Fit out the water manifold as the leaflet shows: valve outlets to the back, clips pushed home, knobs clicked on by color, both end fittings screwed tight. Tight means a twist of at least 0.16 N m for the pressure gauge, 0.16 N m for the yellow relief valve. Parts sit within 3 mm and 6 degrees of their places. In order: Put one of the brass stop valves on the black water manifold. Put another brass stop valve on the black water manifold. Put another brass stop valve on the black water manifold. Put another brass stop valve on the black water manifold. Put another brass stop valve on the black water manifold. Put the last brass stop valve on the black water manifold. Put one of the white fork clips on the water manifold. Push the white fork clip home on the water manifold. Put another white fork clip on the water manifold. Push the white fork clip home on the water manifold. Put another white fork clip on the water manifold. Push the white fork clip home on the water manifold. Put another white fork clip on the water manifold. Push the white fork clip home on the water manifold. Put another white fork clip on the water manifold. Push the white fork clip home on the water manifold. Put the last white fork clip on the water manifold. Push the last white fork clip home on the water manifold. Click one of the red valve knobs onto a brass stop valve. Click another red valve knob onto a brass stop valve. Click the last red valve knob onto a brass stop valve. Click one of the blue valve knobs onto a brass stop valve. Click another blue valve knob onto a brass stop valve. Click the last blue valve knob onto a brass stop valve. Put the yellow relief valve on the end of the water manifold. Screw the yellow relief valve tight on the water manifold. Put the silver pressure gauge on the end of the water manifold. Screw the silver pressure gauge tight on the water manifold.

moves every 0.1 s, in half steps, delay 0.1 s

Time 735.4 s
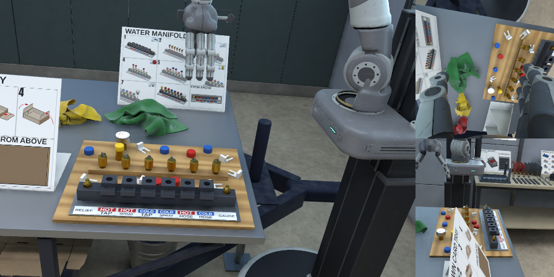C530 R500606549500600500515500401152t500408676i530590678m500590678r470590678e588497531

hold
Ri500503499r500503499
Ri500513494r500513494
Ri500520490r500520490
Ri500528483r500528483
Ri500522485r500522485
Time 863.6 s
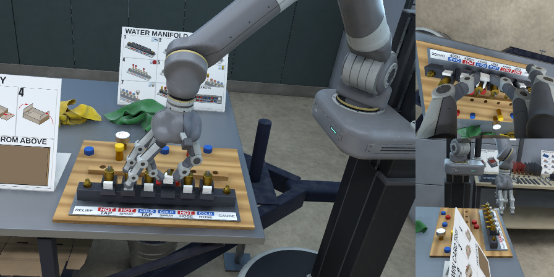C530 R490645451493600499404493473019t500478675i530596676m500520677r470595676e571516476

R503550498
R502524503
R501506502
hold
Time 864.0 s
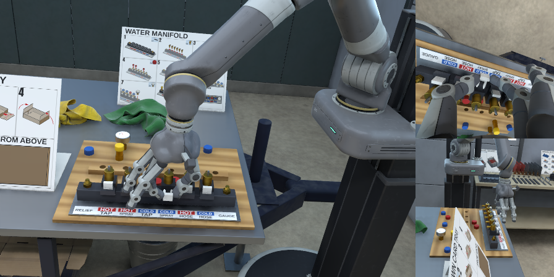C530 R490654450493600499406493467019t500478675i530596676m500520677r470595676e566520474

hold
hold
R498502504
R499506508
R500508510
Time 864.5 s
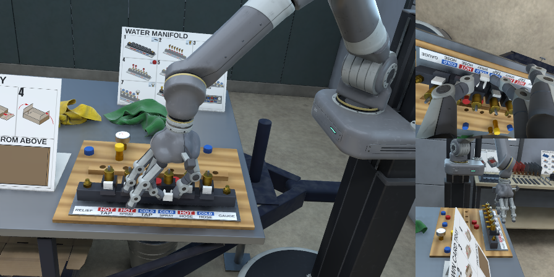C530 R490654451493600498406493467019t500478675i530596676m500520677r470595676e566520474

R500506510498500501500
R499504511
R499502511
R500500510
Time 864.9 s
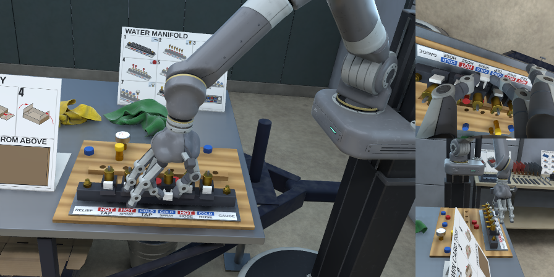C530 R490656453493600498406492467019t500478675i530596676m500520677r470595676e565520475

R500500510
R499500511
hold
R500498503
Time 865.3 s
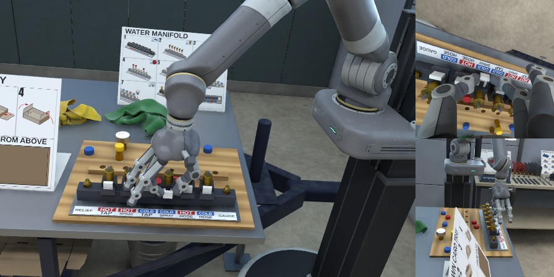C530 R489656455493600498406492467019t500478675i530596676m500520677r470595676e565520476

hold
hold
R498500501
hold
R500500500499500498500t500506498i500499500m500491498
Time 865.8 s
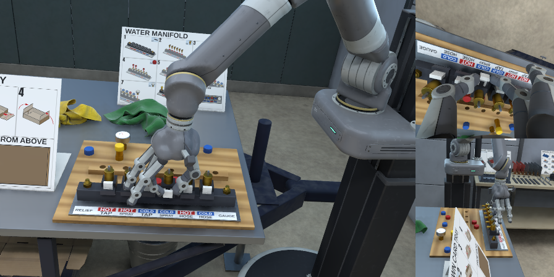C530 R489656455493600498406492467019t500478675i530596676m500520677r470595676e565520476

R501500502496500498500t500502499m500497499
R500500503493500498500t500499500i500501500m500501500
Rt500497500i500501500m500502500
R500496500t500497500m500502500
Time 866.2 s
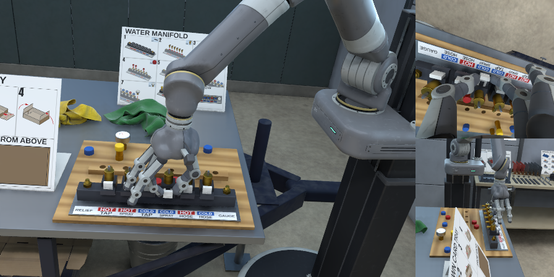C530 R489656455494600495406492468021t500477676i530595676m500522678r470595676e564519478

R502482499
R499468498t500498500i500503498r500504498
R491466489t500498500i500515491m500501500r500516491
R483476478502502499500t500498500i500517490m500502500r500520488
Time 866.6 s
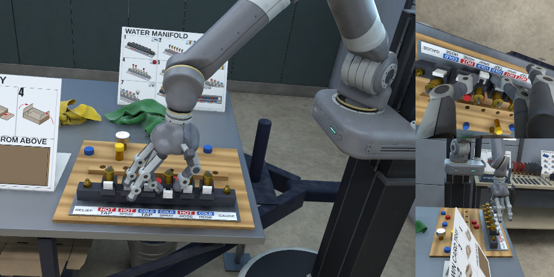C530 R489652455494600494406492468026t500474676i530596676m500523678r470595676e565518479

R473500463506504498500i500516490r500519487
R469522458507504499500i500514490r500515489
R479534471504504499500i500512491r500510492
R491534492i500509493r500507495
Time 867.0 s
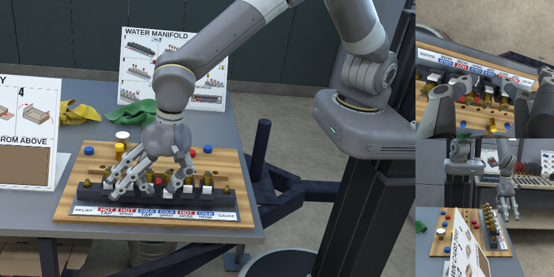C530 R484651448495600498405494470029t500473676i530615664m500525678r470617662e563523474

R498520501
hold
hold
hold
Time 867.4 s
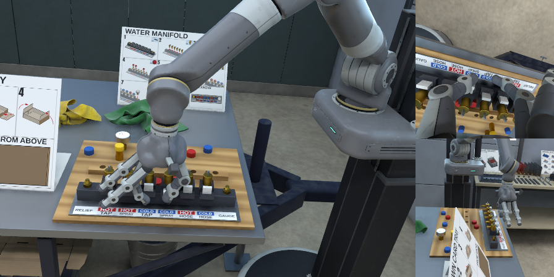C530 R483656447495600498405495471030t500473676i530624657m500525678r470625657e561526472

hold
R499500506
R500498510
R502498512
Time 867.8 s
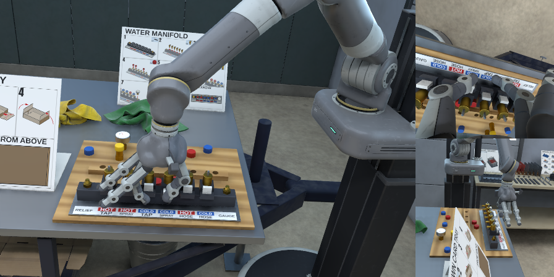C530 R483656448495600498405494471030t500473676i530625657m500525678r470624657e561526472

R500500513
R499500511
R499500511
R500500510
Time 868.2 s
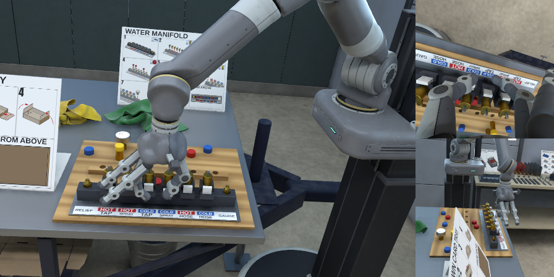C530 R483656450495600498405494471030t500473676i530625657m500525678r470624657e561525474

R500500510
R500500513
R500500513
R499498511
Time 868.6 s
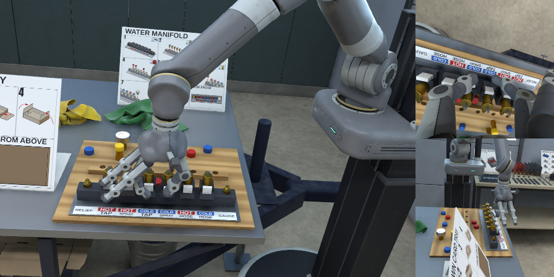C530 R483656453495600498405494470030t500473676i530625657m500525678r470624657e560524475

R499498511
R499500511
R499500508
R501500507
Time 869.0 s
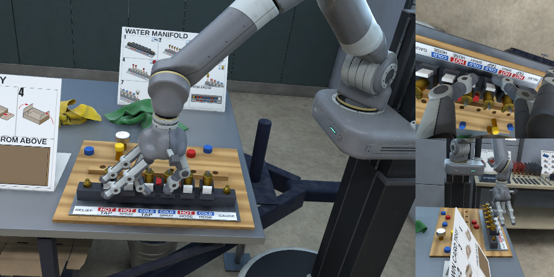C530 R483656455495600498405494471029t500473676i530624657m500525678r470624657e560524476

hold
hold
R499496498t500499501
R499492493
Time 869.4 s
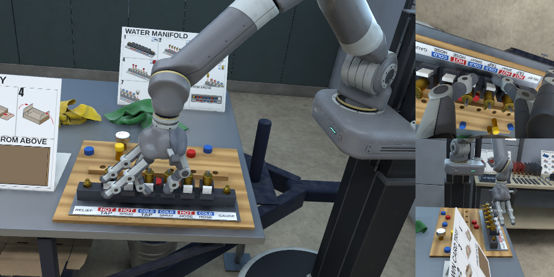C530 R483656455495600498405494471029t500473675i530624657m500525678r470624657e560524476

R501480494t500499501
R502462503500506500500t500496500m500504500
R510432528502526499500
R517410553502550499500
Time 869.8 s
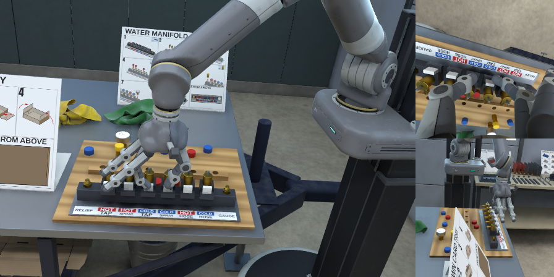C530 R483649456495600499403495475033t500471676i530624657m500527678r470624657e562522477

R524418581499576498500
R528440603500594497500e547462517
R531470613500602497500e535474508
R531492613500606497500e521484507
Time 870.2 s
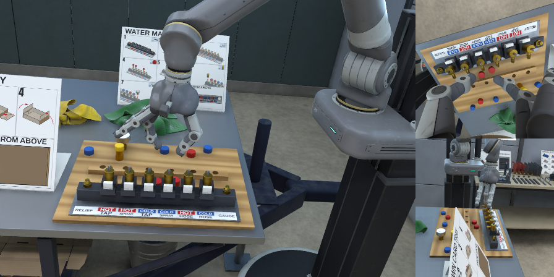C530 R488633475495600501406495535038t500468676i530624657m500529678r470624657e573511481

R533506615500606497500e508494504
R531520616500604497500e497504500
R530550614499604498500e475518492
R530580612499604498500e452536485
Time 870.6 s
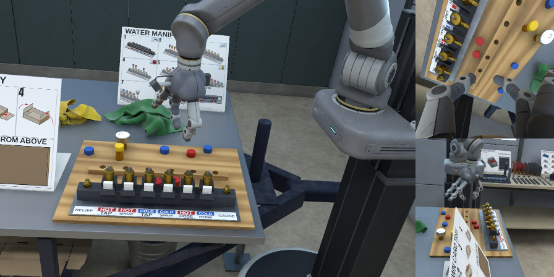C530 R495636500498600502461497592038t500468676i530624657m500529678r470624657e576509483

R529600610499600498500
R528602603500592500500
R521578578501568502500
R513548548501542502500
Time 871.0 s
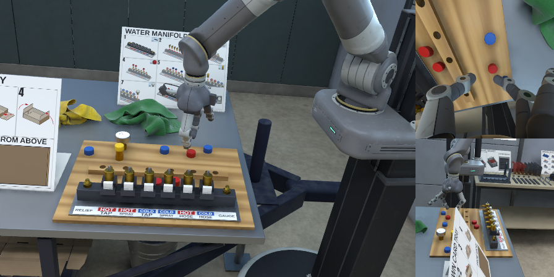C530 R501657523501600501533498594038t500468676i530624657m500529678r470624657e562519481

R506522521501520502500
R502506506
hold
hold
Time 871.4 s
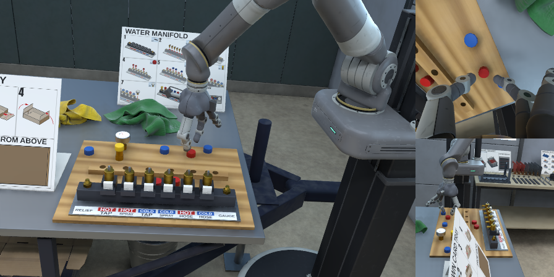C530 R503662527501600501545498589038t500468676i530624657m500529678r470624657e557524481

R500512497
R502526496
R502534499
R502532499t500505500m500497501
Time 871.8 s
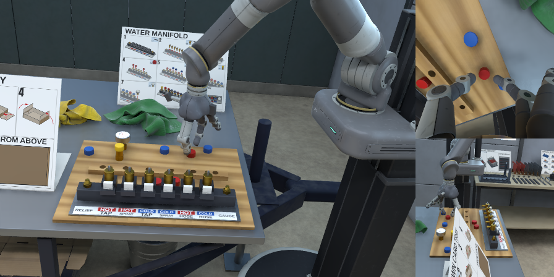C530 R503666527501600502545498589038t500468676i530624657m500529678r470624657e555525481

R500520500t500506500m500496501
R500508500m500495500
R500502500t500506500m500494500
Rt500506500m500494500
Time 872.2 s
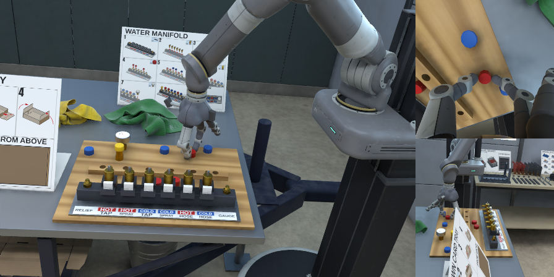C530 R503670527501600502545498589029t500473676i530624657m500525678r470624657e553528481

R500500500t500501499m500498499
Rt500505498i500498501m500491497r500499501
Rt500510496i500495505m500483493r500495504
Rt500514495i500493506m500479492r500491508
R500498500i500492506
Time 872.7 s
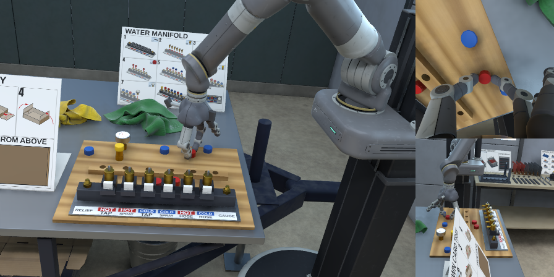C530 R503670527501600502545498589024t500475676i530621660m500523678r470621660e553528481

R500484500t500514495i500492506r500492506
R500466497500498500500i500492506m500480493r500492506
R499436480500494500500i500492505r500492505
R500410459500490500500i500492505r500492505
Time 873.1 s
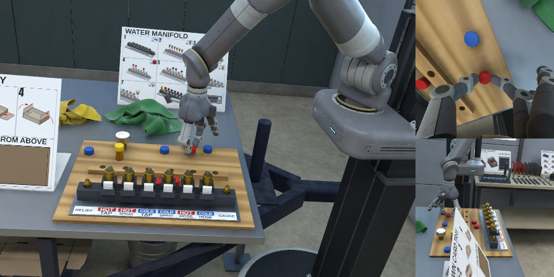C530 R503664526500600502544498590024t500476676i530612667m500523678r470612668e555525481

R499398429502482499500i500492505r500495503
R498404402500476497500i500492505r500494503
R497430384500472497500
R496458380500468497500i500496502r500495503
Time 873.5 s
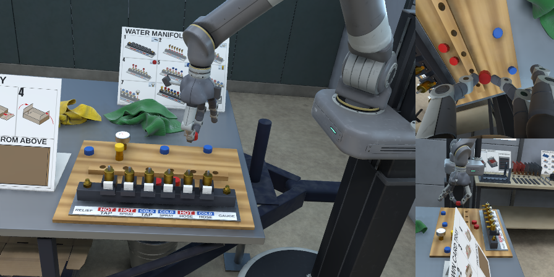C530 R502643508500600502530498595024t500476676i530602674m500522678r470603672e572514477

R497480377499468498500r500495503
R497494377500470500500e527508463
R499500386500472500500i500499500r500498501e521514463
R499502396499474498500
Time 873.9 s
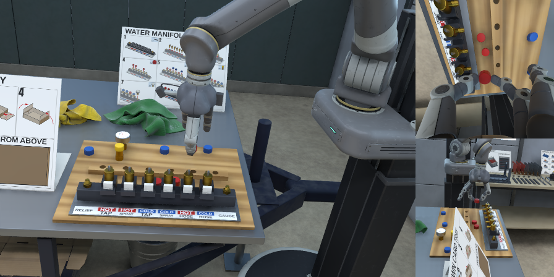C530 R502639482500600503507497600024t500476676i530599675m500522678r470598675e582513470

R498508427497480500500i500498501
R499514457498488501500i500497501
R499510483
R499502493
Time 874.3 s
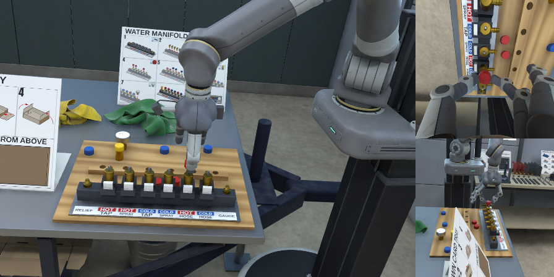C530 R502641468500600503494497600024t500476676i530596676m500522678r470598675e583516465

hold
hold
R501500502497500500500
R498504504488500497500
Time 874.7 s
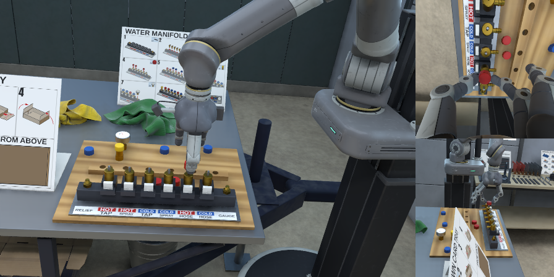C530 R502641467500600502494498600024t500476676i530595676m500522678r470598675e583516465

R496508508476500496500
R496510508480500498500
R498510504
R502510499
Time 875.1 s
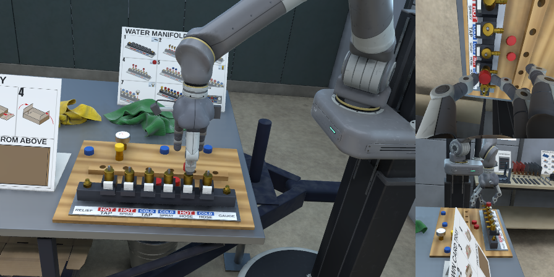C530 R501643468502599490494510599024t500476676i530595676m500522678r470598675e579514471

R502512499
R501512502
R500508500
R500506500
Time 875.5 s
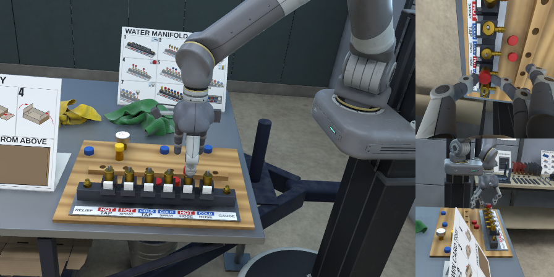C530 R501646468502599490494510599024t500476676i530595676m500522678r470598675e578515470

hold
hold
R500506500
R500510500t500522491i500502499m500469486r500501499
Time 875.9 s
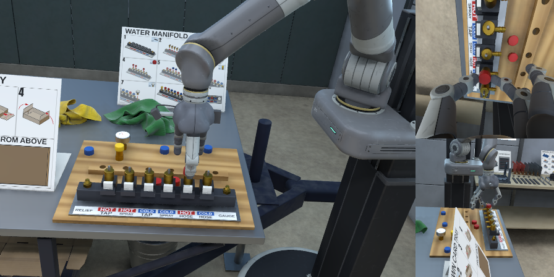C530 R501646468501599490494510599024t500476676i530595676m500522678r470598675e577515470

R500514500t500530486m500458478
R500516500t500531486i500501500m500458478r500499500
R501518502t500531485i500499500r500497501
R501520502t500530486
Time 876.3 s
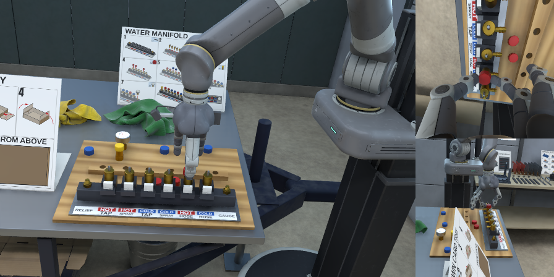C530 R501647468501599490494510599022t500476675i530597675m500521676r470598675e577516470

R501522502m500457477r500497501
hold
R500512500
R500504500t500523490m500467485
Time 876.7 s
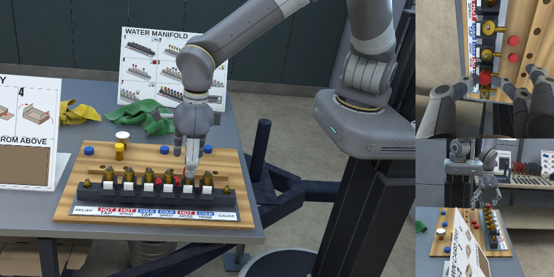C530 R501647468501599489494511599022t500476675i530595676m500521676r470595676e576516470

R500502500t500508497m500488496
R501500502t500499500m500500501r500501500
R500500500t500498500m500502500
R500500500t500498500m500502500
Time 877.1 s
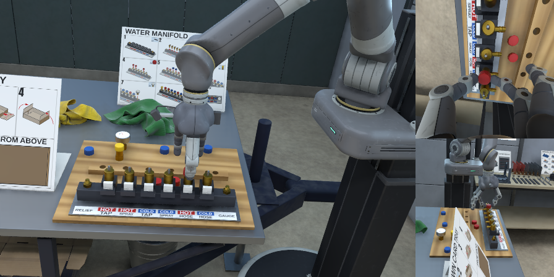C530 R501647468501599490494510599026t500474676i530595676m500522677r470595676e577516470

hold
Ri500502499r500501499
R500498500
R500482500
R498464504500496500500t500498500m500502500
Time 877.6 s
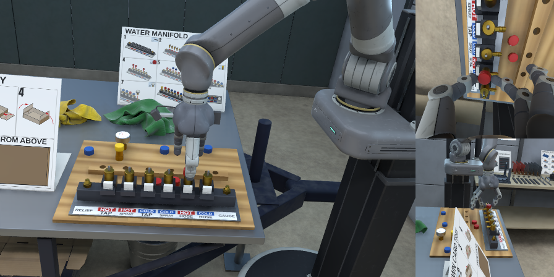C530 R501646468502599490494510599029t500472675i530596675m500524676r470596675e577516470

R494450515503476500500i500504498r500504498
R486448527506454501500t500497500i500513493m500503501r500516491
R478468543510428503500i500516491m500503501r500520488
R474498554511406504500i500519488m500503501r500519488
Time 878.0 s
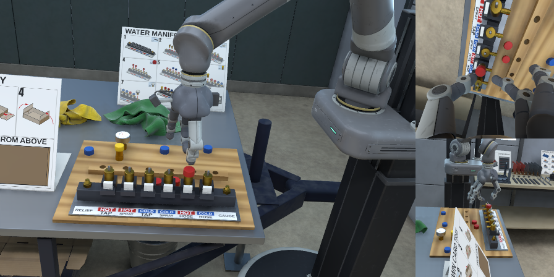C530 R499636472502600493469507595033t500470676i530604671m500526677r470605671e579511475

R473536560509400508500t500499500i500515489r500514490
R474566557507404509500i500511492
R482590545506426508500m500501500r500505496e448528508
R490602529502454506500i500504497
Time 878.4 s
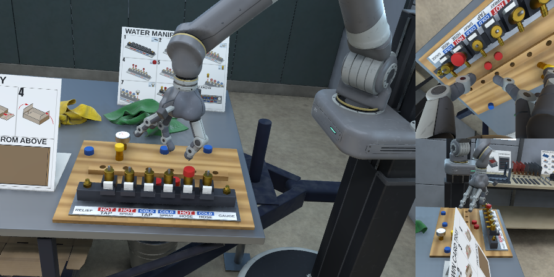C530 R493646485499600501414499550036t500469676i530622659m500528678r470623659e571512482

R497584512501478504500
R501552504
R503524500
hold
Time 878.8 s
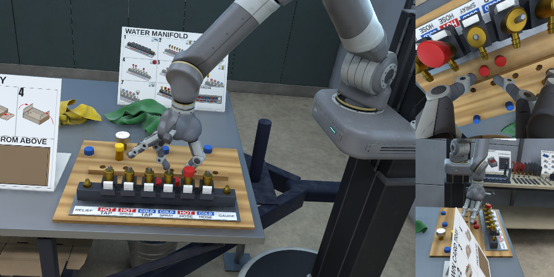C530 R493661487497600501407497536037t500469676i530624657m500529678r470625657e562519481

hold
R500500500
R500502500
R498514501
R497526502500502500500
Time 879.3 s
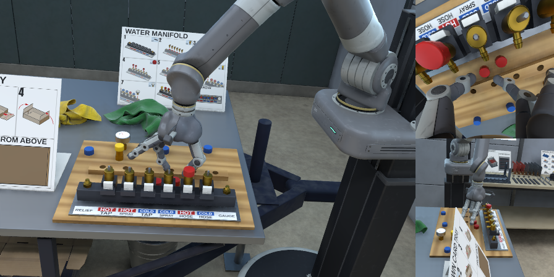C530 R492662487496600501407496537037t500469676i530624657m500529678r470625657e561519481

R498534501
R500532500t500504500m500497500
R500520500m500496500
R500510500t500504500
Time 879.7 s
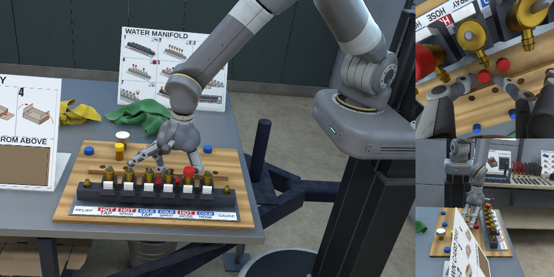C530 R492669487497600501407496537034t500470676i530624657m500528678r470624657e558523481

Rt500504500m500496500
Rt500504500m500496500
Rt500504500
Rt500500501m500499500
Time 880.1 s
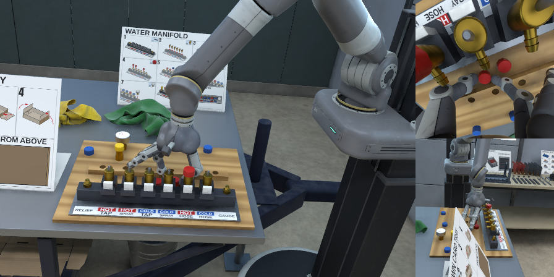C530 R492670487496600501407496537027t500474676i530624657m500524678r470624657e557524480

Rt500504499i500497502m500492498r500498501
Rt500509497i500493506m500485495r500495505
R500498500t500513495i500493506m500480493r500493506
R500486500i500492506m500482493r500492506
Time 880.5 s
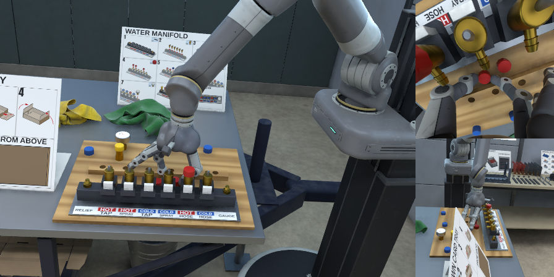C530 R492670487496600501407496537024t500475676i530620661m500522677r470621660e557524480

R500468500t500514495i500492506m500481493r500492506
R497440500501504502500i500492506r500492506
R489416493501510502500i500492505r500492505
R473402478500528500500i500492505r500492505
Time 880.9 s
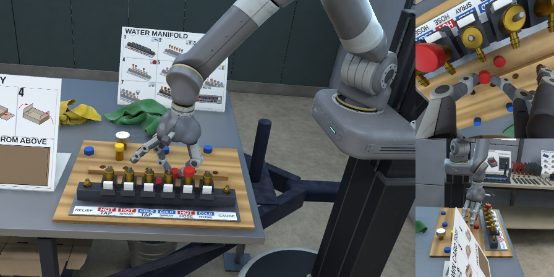C530 R491660487495600502408495540023t500476675i530611668m500522677r470612667e561520481

R450404463500548497500i500492505r500492505
R428424445500568497500i500492505r500492505
R415452435502582499500
R412478435502584499500
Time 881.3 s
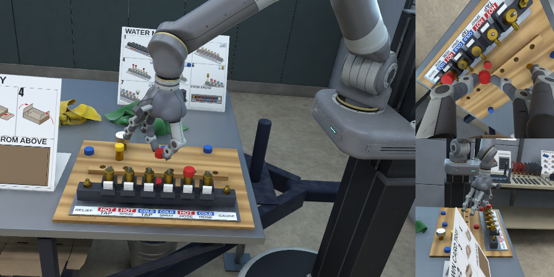C530 R479641478497600503432496573023t500476675i530601674m500522677r470602674e566519476

R421494440500576500500
R442508457498554501500
R466516473498532501500
R484512490500516503500e490526485
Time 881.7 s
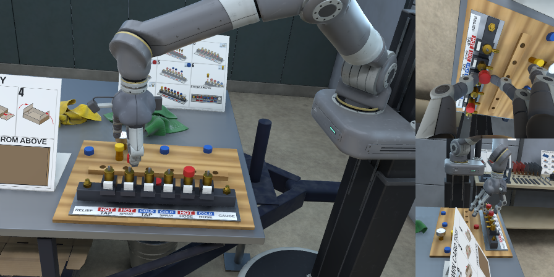C530 R465640467500600504475496597023t500476675i530599675m500522677r470599675e558534466

hold
hold
hold
hold
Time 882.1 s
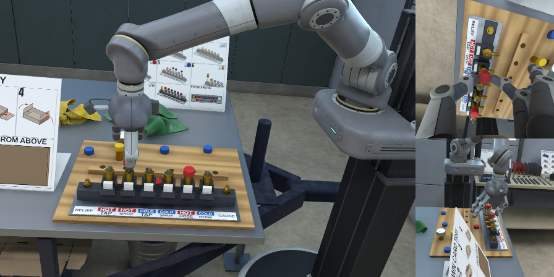C530 R464641466499600504480495598023t500476675i530599675m500522677r470599675e557537464

hold
R500502497
R500506497499498498500
R500510497
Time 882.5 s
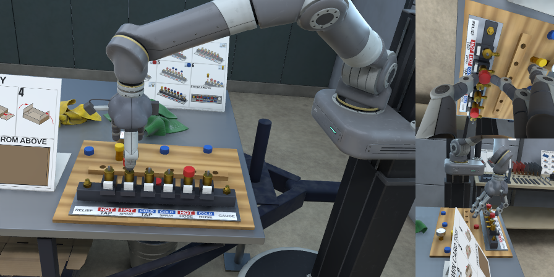C530 R464642465499600504479496598023t500476675i530599675m500522677r470599675e557537464

R499510498
R500510497
R502512499
R500512500
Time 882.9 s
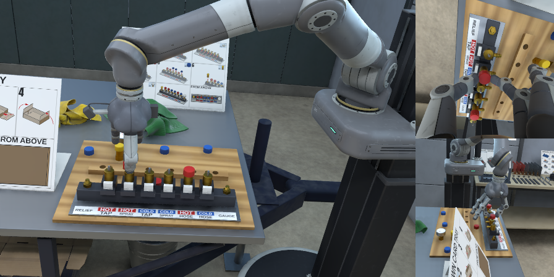C530 R464644465500600504479496598023t500476675i530599675m500522677r470599675e556538464

R500510500
R500508500
hold
hold
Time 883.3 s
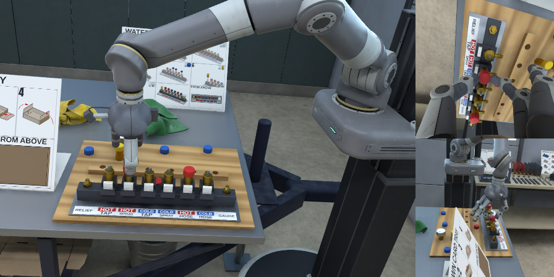C530 R464646465500600504479496598023t500476675i530599675m500522677r470599675e556539464

R500504500
R500510500t500521492i500501499m500469486r500502499
R500512500t500529487m500458477
R500516500t500529486i500500499m500457476r500501499
